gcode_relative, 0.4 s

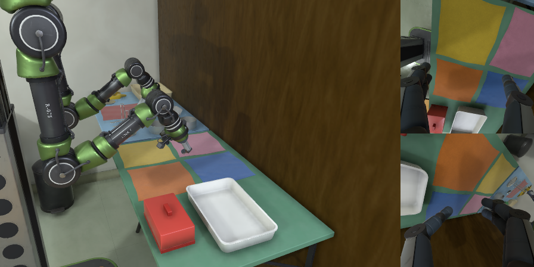R 470 -118 1020, 20 61 -76, -56 71 42, 53, tips 0 -36 145, 12 34 146, -12 34 147. L 462 203 1026, 0 0 -100, 98 17 0, 126, tips 0 75 145, 12 -74 147, -12 -74 147. Base. Camera 132 -1101 1523, 37 84 -40, 92 -39 3

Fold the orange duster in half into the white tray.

T1 G91 G1 X-13.0 Y12.0 Z-8.0 A-16.1 B0.1 C22.4 S52.6
T2 G91 G1 X-0.1 Y0.3 Z0.0
